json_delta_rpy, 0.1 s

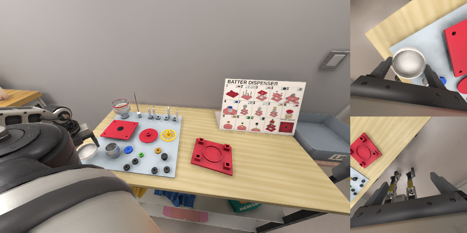R 365 -172 330, 0 0 -100, 0 -100 0, 110. L 99 573 76, 0 0 -100, 99 -17 0, 84. Base. Head 39 39. Camera 107 54 533, 60 49 -63, 63 -78 0

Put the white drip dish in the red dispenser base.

{"left": {"position": {"x": 8.2, "y": -9.1, "z": 18.1}, "rotation": {"roll": -0.1, "pitch": -0.1, "yaw": -0.3}, "grip": 0.66}}
